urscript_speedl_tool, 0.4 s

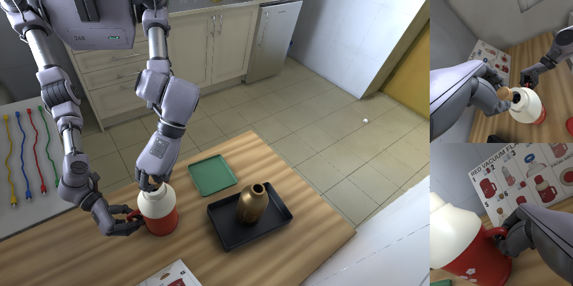R -186 688 287, 89 42 15, 16 0 -99, 0, tips 15 36 122, 21 49 125, 5 48 124, -11 40 59, -27 38 54. L -121 500 325, -3 100 2, 48 0 87, 30, tips 16 -25 124, 23 -70 125, 5 -70 125, -12 -42 56, -28 -40 51. Base. Camera 776, 5 74 67, 100 -7 0

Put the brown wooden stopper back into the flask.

speedl(in_tool([0.000, 0.000, 0.000, 0.00, 0.00, 0.00]), a=5) # right
rq_move(255) # right
set_thumb([0.007, 0.061, -0.022]) # right
set_index([-0.002, -0.031, -0.013]) # right
set_middle([0.000, -0.028, -0.015]) # right
set_ring([0.000, 0.002, -0.001]) # right
set_little([-0.001, 0.002, -0.002]) # right
speedl(in_tool([0.026, -0.008, 0.000, 0.00, 0.00, 0.00]), a=5) # left
rq_move(215) # left
set_thumb([0.000, 0.000, 0.000]) # left
set_index([0.000, 0.000, 0.000]) # left
set_middle([0.000, 0.000, 0.000]) # left
set_ring([0.000, 0.000, 0.000]) # left
set_little([0.000, 0.000, 0.000]) # left
set_base([0.000, 0.000, 0.000])
